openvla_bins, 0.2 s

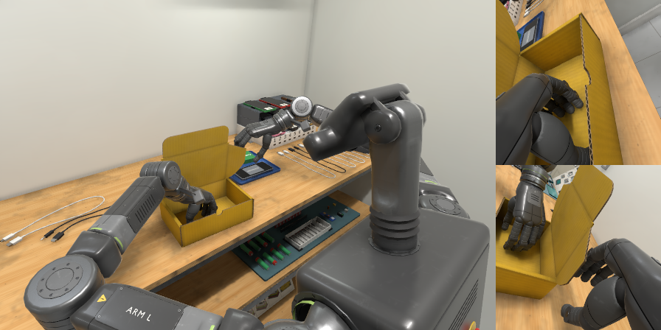R 2 -27 950, -39 85 35, -89 -24 -40, 40, tips 15 19 125, 20 74 125, 4 75 125, -13 75 122, -28 76 109. L -131 165 846, -3 88 47, -60 36 -72, 54, tips 15 -11 125, 21 -80 125, 4 -80 125, -13 -83 121, -27 -85 109. Base. Camera 1384, 3 -88 -47

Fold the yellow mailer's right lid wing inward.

125 138 110 128 149 139 107 128 128 128 128 128 128 128 128 128 128 128 128 128 128 128 128 128 128 128 128 128 157 128 128 128 128 128 128 128 127 128 128 128 128 128 128 128 128 128 128
